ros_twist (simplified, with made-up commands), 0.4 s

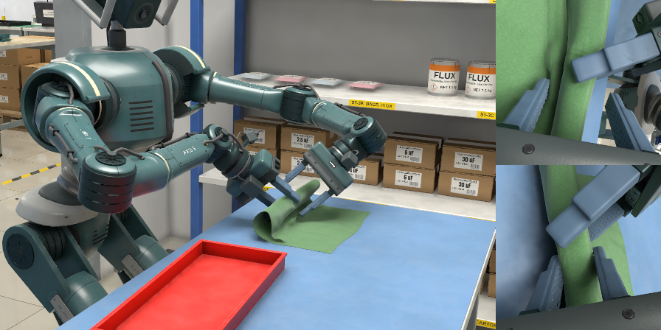R 449 -10 45, 60 49 -63, 73 -2 68, 33. L 452 19 46, -60 -48 -64, -73 2 68, 64. Base. Camera 944 -1285 490, -40 88 -26, 91 42 2

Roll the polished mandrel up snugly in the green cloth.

right_twist: {linear: {x: -0.025, y: 0.003, z: -0.036}, angular: {x: 0.03, y: 0.70, z: 0.00}}
right_gripper: {position: 0.000}
left_twist: {linear: {x: -0.011, y: 0.067, z: 0.007}, angular: {x: -0.01, y: -0.70, z: 0.00}}
left_gripper: {position: 0.064}
cmd_vel: {linear: {x: 0.000, y: 0.000}, angular: {z: 0.000}}
